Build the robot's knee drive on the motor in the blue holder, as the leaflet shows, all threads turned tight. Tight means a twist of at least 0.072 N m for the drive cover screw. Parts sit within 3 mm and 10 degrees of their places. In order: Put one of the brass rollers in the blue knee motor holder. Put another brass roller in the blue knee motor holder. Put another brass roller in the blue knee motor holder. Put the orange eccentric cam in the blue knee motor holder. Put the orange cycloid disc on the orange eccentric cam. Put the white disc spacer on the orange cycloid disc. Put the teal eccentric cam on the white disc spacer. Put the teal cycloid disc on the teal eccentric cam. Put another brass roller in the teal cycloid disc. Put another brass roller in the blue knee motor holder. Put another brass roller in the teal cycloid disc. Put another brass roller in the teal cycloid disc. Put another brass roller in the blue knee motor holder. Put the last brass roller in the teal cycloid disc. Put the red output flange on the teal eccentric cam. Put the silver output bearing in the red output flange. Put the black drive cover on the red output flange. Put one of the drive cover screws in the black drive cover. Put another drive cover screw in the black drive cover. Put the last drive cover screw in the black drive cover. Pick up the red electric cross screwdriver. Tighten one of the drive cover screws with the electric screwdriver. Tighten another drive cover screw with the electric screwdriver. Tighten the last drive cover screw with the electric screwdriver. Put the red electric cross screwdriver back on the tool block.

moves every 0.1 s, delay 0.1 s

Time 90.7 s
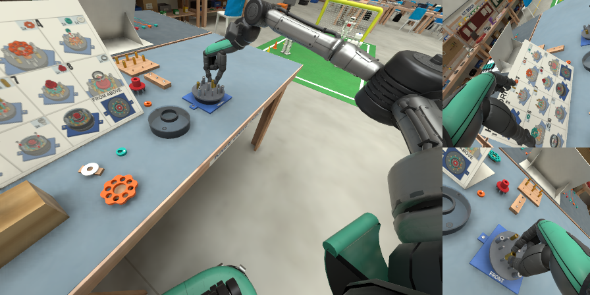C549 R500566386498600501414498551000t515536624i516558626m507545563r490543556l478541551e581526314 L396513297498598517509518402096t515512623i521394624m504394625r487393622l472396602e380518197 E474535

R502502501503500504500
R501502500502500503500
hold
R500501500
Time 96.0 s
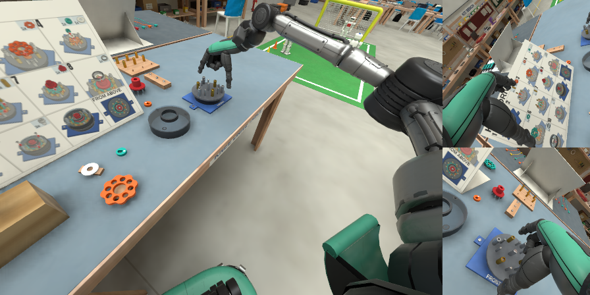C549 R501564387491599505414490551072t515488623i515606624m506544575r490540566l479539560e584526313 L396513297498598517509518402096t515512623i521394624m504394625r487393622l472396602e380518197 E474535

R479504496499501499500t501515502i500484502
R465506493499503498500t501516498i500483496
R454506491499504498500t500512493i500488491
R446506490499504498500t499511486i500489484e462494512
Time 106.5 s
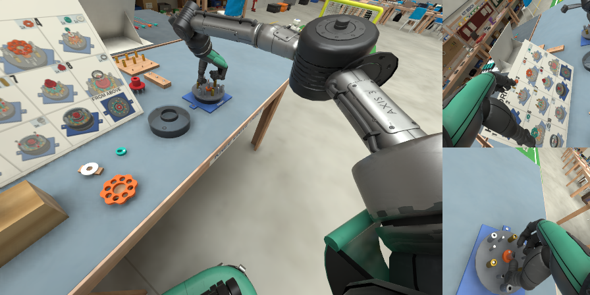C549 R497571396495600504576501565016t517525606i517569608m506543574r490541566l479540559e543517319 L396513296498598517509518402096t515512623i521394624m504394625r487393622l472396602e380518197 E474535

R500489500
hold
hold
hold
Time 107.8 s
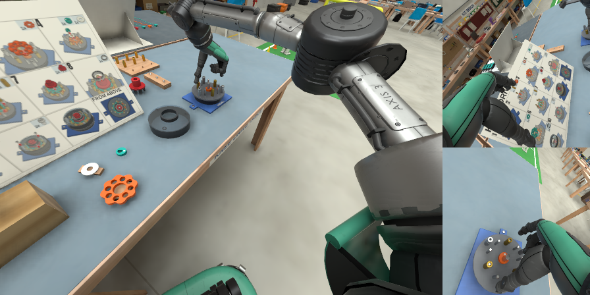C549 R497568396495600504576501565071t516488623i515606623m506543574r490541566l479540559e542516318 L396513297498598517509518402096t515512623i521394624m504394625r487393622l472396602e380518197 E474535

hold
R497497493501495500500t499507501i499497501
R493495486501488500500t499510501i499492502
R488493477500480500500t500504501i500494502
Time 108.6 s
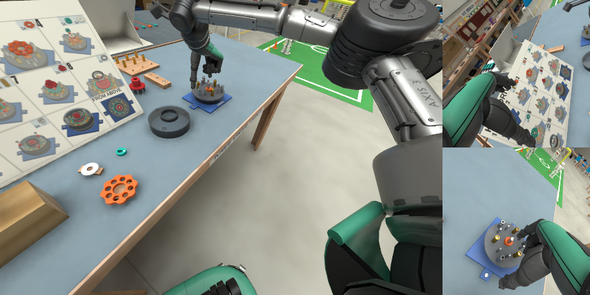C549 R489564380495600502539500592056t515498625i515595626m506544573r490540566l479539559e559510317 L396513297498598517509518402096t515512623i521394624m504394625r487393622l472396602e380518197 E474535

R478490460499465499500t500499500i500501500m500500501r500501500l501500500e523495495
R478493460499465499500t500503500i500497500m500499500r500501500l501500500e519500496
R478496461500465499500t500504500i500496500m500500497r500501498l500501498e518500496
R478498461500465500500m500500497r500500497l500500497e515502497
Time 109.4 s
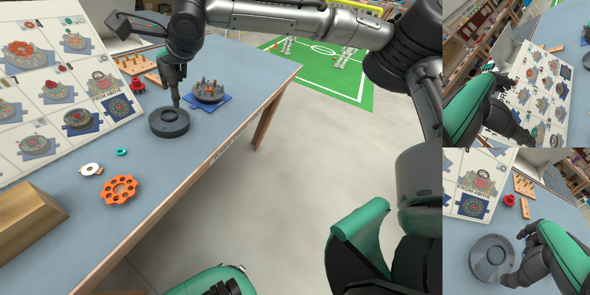C549 R470561346498600499439500580053t515500624i515594626m506543573r490541565l479539559e571510315 L396513297498598517509518402096t515512623i521394624m504394625r487393622l472396602e380518197 E474535

R478501460500465499500e494505503
R478503461499464499500e491506504
R477505461499464500500e488508505
R477510460500465501500
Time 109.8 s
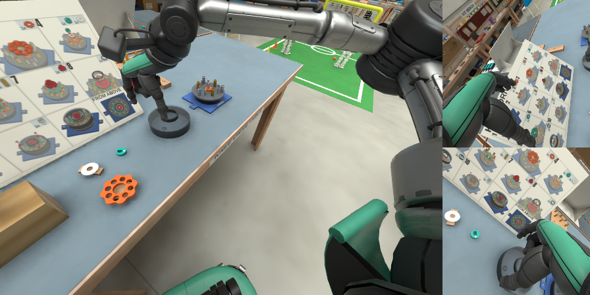C549 R460561328500600499407501538055t515499624i515595625m506543574r490540566l478539559e567513317 L396513296498598517509518402096t515512623i521394624m504394625r487393622l472396602e380518197 E474535

R477514460500465501500
R477517460499465500500
R477517461499465500500
R479516464500468500500e469516504
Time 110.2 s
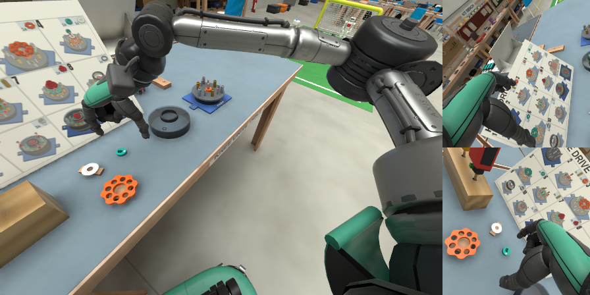C549 R450567311500600500401500486055t515499624i515595625m506543574r490540566l478539559e556520320 L396513297498598517509518402096t515512623i521394624m504394625r487393622l472396602e380518197 E474535

R482514468500472501500e471513502
R487510476500479501500
R492507484500486500500
R496503492500493500500
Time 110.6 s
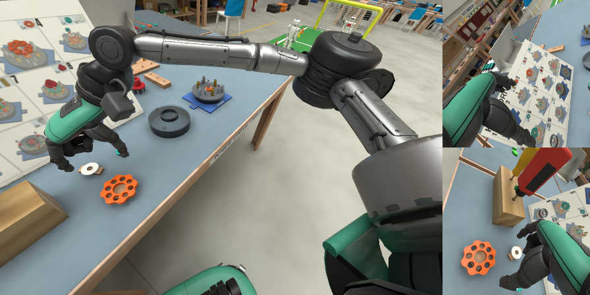C549 R444573299500600500413500451055t515499624i515595625m506543574r490541566l478539559e546524320 L396513296498598517509518402096t515512623i521394624m504394625r487393622l472396602e380518197 E474535

hold
hold
hold
B500497503
B500488513
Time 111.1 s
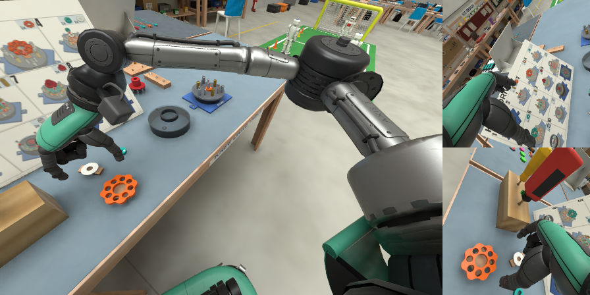C549 R443573298500600500415500448055t515499624i515595625m506543574r490541566l478539559e545525320 L396513296498598517509518402096t515512623i521394624m504394625r487393622l472396602e380518197 E474535

B501476528
B503464542
B504453553
B504445562
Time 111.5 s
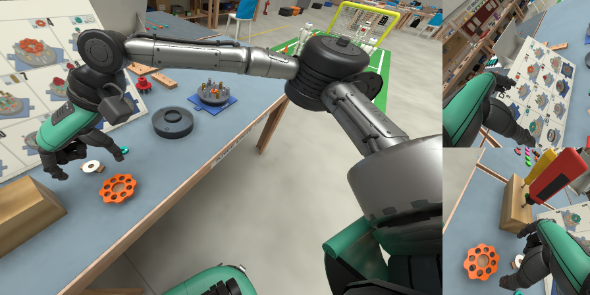C549 R443573298500600500415500448055t515499624i515595625m506543574r490541566l478539559e545525320 L396513296498598518509518402096t515512623i521394624m504394625r487393622l472396602e380518198 E474535

B505440569
B506437573
B506437572
B506441568
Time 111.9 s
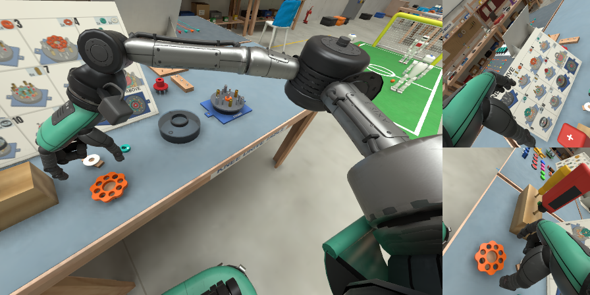C549 R443573298500600500415500448055t515499624i515595625m506543574r490541566l478539559e545525320 L396512296498598518509518402096t515512623i521394624m504394625r487393622l472396602e379518198 E474535

B505447561
B503455552
B502466540
B501478526
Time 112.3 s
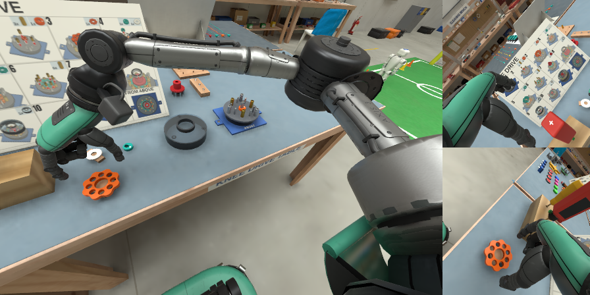C549 R443573298500600500415500448055t515499624i515595625m506543574r490541566l478539559e544525320 L396512296498598517509518402096t515512623i521394624m504394625r487393622l472396602e379518197 E474535

B500490511
hold
hold
hold
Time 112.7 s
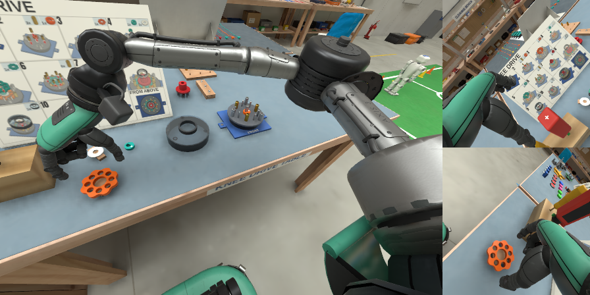C549 R443573298500600500415500448055t515499624i515595625m506543574r490541566l478539559e545525320 L396513296498598517509518402096t515512623i521394624m504394625r487393622l472396602e380518197 E474535

hold
R500505501
R498511501
R498513500
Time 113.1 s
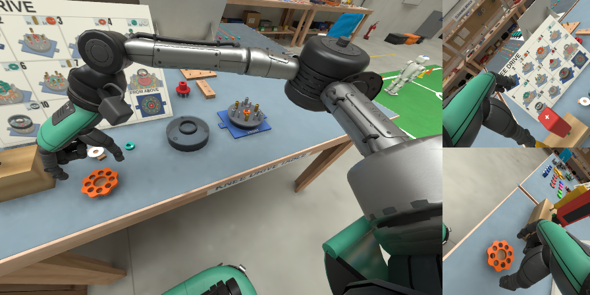C549 R443575298500600500415500448055t515499624i515595625m506543574r490541566l478539559e545526320 L396512296498598517509518402096t515512623i521394624m504394625r487393622l472396602e379518197 E474535

R499510500
R500506500
hold
hold
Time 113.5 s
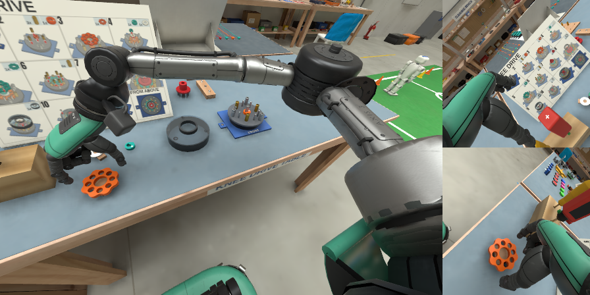C549 R442578298500600500415500448055t515499624i515595625m506543574r490541566l478539559e544528320 L396513296498598517509518402096t515512623i521394624m504394625r487393622l472396602e380518197 E474535

hold
R500503498
R500507497
R500512497
R500515499
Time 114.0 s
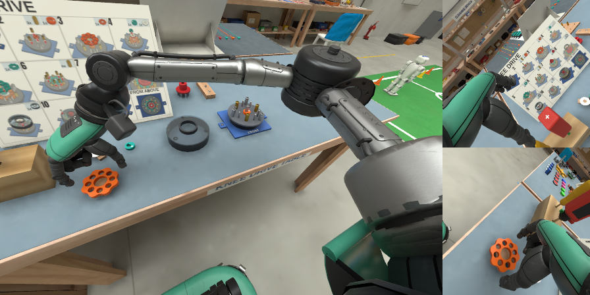C549 R442582297500600500415500448055t515499624i515595625m506543574r490541566l478539559e544529320 L396513296498598517509518402096t515512623i521394624m504394625r487393622l472396602e380518197 E474535

R500511500
R500504500
hold
Rt500504500i500497500
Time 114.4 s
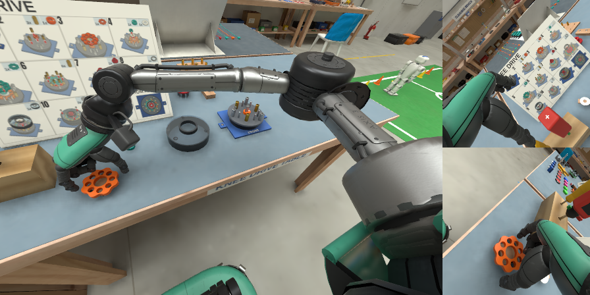C549 R442585297500600500415500448054t515500624i515595625m506543574r490541566l478539559e544531320 L396513296498598517509518402096t515512623i521394624m504394625r487393622l472396602e380518197 E474535

Rt500506500i500495500
Ri500495500
Rt500506500i500495500
Rt500505500i500495500
Rt500505500i500495500
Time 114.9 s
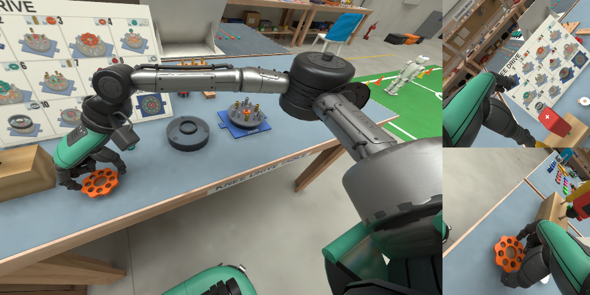C549 R442584297500600500415500448043t515507624i515587625m506543574r490541566l478539559e544531320 L396513296498598517509518402096t515512623i521394624m504394625r487393622l472396602e380518197 E474535

Rt500505500i500495500
Rt500502500i500497500
Rt500507500i500493500m500500498r500500498l501500499
Rt500509500i501491500m500500497r500500497l501500497
Rm500500497
Rt501510500i501491500m500500497r500500497l501500497
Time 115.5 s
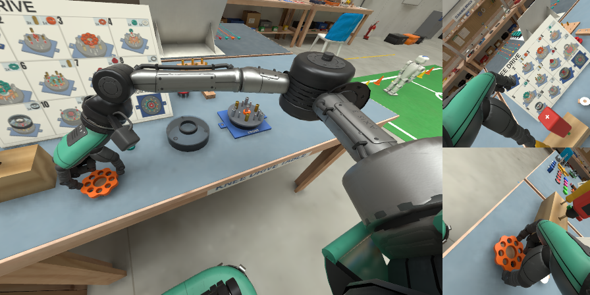C549 R442584297500600500415500448041t515509624i515586625m506544572r490540563l479539557e544531320 L396513296498598517509518402096t515512623i521394624m504394625r487393622l472396602e380518197 E474535

Rm500500497r500500497l501501498
Rm500500497l500501498
Rm500500497r500500497l500500498
R500499500m500500497l500500498
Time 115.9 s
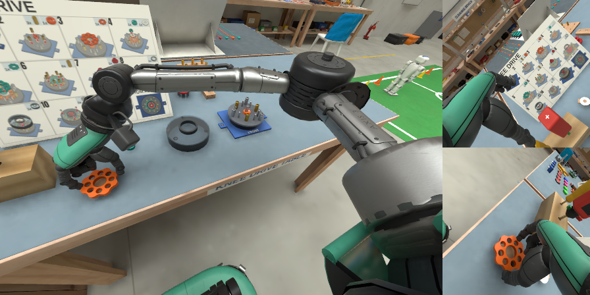C549 R442584297500600500415500448040t515509625i515586625m506544568r490540560l479540554e544531320 L396513296498598517509518402096t515512623i521394624m504394625r487393622l472396602e380518197 E474535

R500494500
R502487501m500500497r500501498l500501498e502492500
R513481510499499500500e513491501
R526478520e526493501
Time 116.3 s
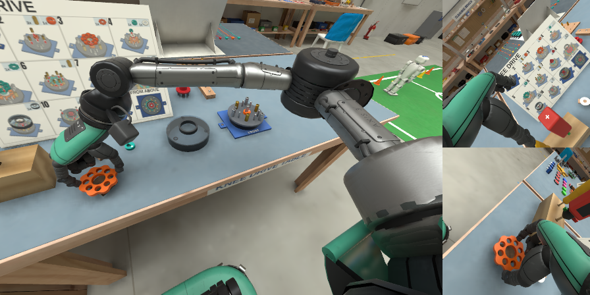C549 R446578300500600500415500447040t515509625i515586625m506544564r490541558l479541552e547528320 L396513296498598517509518402096t515512623i521394624m504394625r487393622l472396602e380518198 E474535

R536473528m500501498r499501498l500501499e534494500
R541469532499499499500e537493498
R543469534e535494497
R543471535499499499500r500502499e533494495
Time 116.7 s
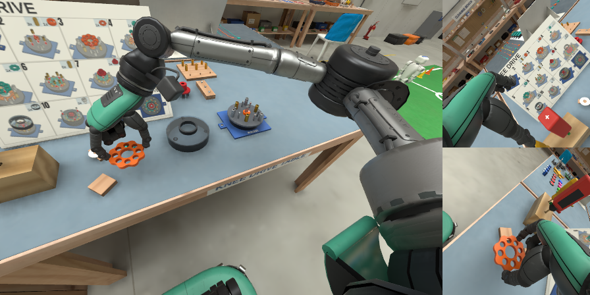C549 R461567312500600499416499446041t516509625i515586625m506545563r490542556l478542551e562525319 L396513297498598517509518402096t515512623i521394624m504394625r487393622l472396602e380518197 E474535

R545480536499498499500e531498494
R548488537499498499500e531500492
R549496538e528503492
R549498539499499498500e524503492
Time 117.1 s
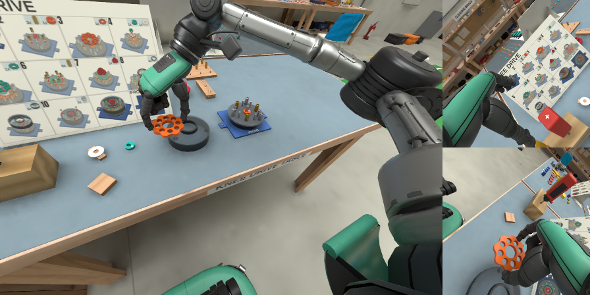C549 R481561328500600498417499445041t515509625i515586625m506545563r490543556l478542551e576525316 L396513296498598518509518402096t515512623i521394624m504394625r487393622l472396602e380518197 E474535

R550500540499498498500e519504493
R550500540e517502493
R550503539499499499500e513501494
R550505539499499499500e509502496
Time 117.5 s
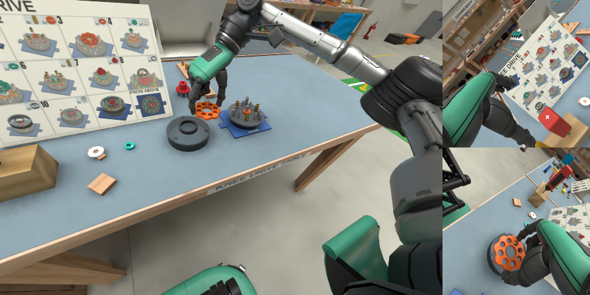C549 R502562345501600497418499443041t515509625i515586625m506545563r490543556l478542551e584527313 L396513296498598517509518402096t515512623i521394624m504394625r487393622l472396602e380518197 E474535

R549507539499499498500e504502498
R548509538499499498500e499503501
R545508536499498499500e495501502
R540509531
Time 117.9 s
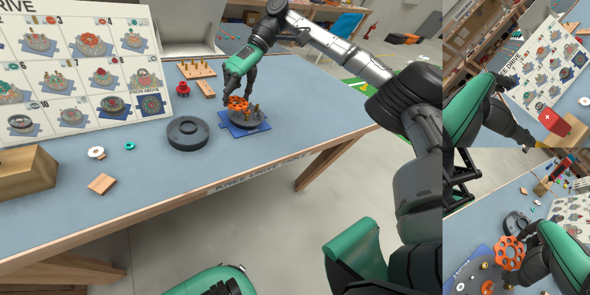C549 R523565361502600495419499442041t515509625i515586625m506545563r490543556l478542551e584528312 L396513296498598517509518402096t515512623i521394624m504394625r487393622l472396602e380518197 E474535

R526511521
R513512511
R504507504
hold
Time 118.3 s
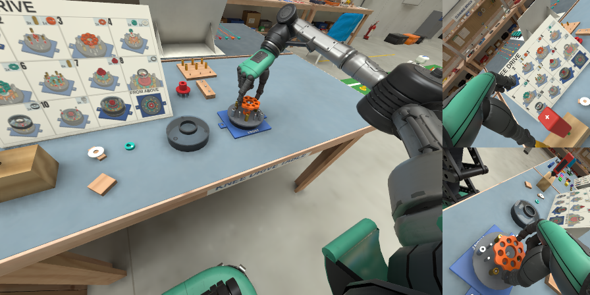C549 R531569367503600495419499441041t515509625i515586625m506545563r490543556l478542551e583529313 L396513296498598517509518402096t515512623i521394624m504394625r487393622l472396602e380518197 E474535

R500500500
hold
R500500500500500499500
R500502500501500499500
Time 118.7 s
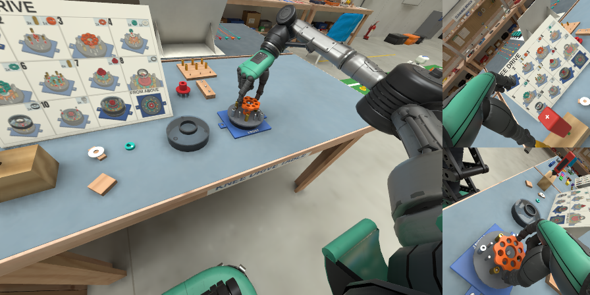C549 R531570367504600495419500441041t515509625i515586625m506545563r490543556l478542551e582529314 L396513296498598517509518402096t515512623i521394624m504394625r487393622l472396602e380518197 E474535

R500504500501501499500
R500504499
R500503499
R500504500
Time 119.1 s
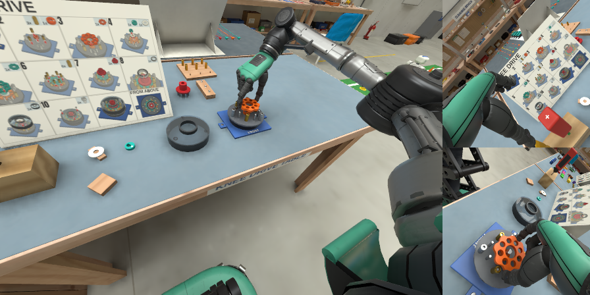C549 R531571367504600496419501442041t515509625i515586625m506545563r490543556l478542551e583529313 L396513296498598517509518402096t515512623i521394624m504394625r487393622l472396602e380518197 E474535

R500505500
R500504499
hold
R500499500
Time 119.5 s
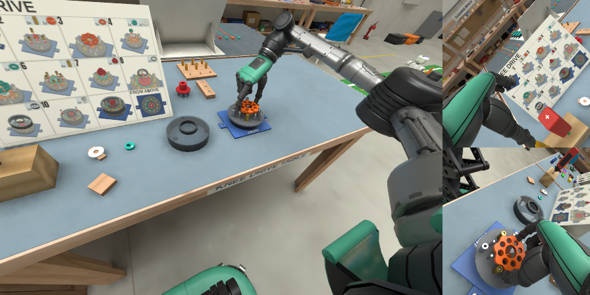C549 R531573367504600496419501442041t515509625i515586625m506545563r490543556l478542551e583530313 L396513296498598517509518402096t515512623i521394624m504394625r487393622l472396602e380518197 E474535

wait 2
R500500500
R500501500501501500500
R500505500
R501508500
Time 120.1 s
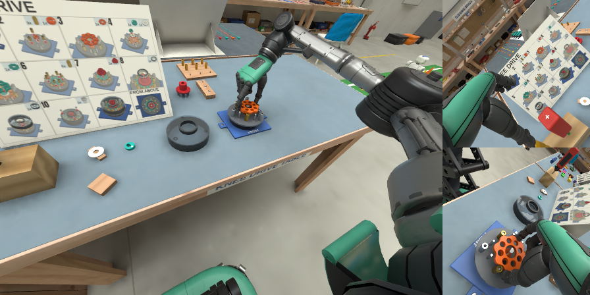C549 R530574367504600497418502442041t515509625i515586625m506545563r490543556l478542551e583530313 L396513296498598517509518402096t515512623i521394624m504394625r487393622l472396602e380518197 E474535

R501510500
R500509500t500507500i500493500
R500505500t500502500i500498500
Rt500499500i500501500
